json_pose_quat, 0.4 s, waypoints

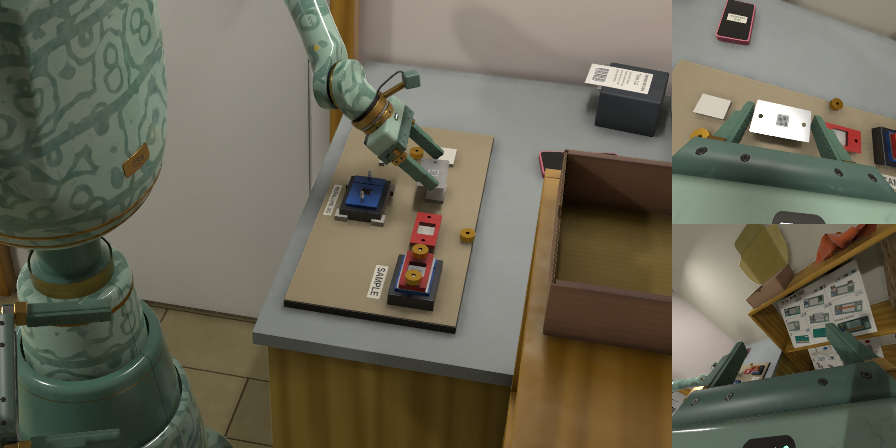R 407 -446 384, 80 60 -10, 52 -76 -37, 110. L 435 404 75, 72 18 -67, 25 -97 0, 80. Base. Camera 860 -967 1071, -31 72 -62, 92 40 1
{"right": {"position": [0.407, -0.446, 0.384], "rotation": [0.330, -0.735, -0.095, -0.585], "gripper": 0.110}, "left": {"position": [0.435, 0.404, 0.075], "rotation": [0.050, -0.905, -0.113, -0.406], "gripper": 0.080}, "base": [0.000, 0.000, 0.000]}

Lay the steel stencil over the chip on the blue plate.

{"left": {"position": [0.361, 0.363, 0.093], "rotation": [0.045, -0.907, -0.100, -0.405], "gripper": 0.078}}
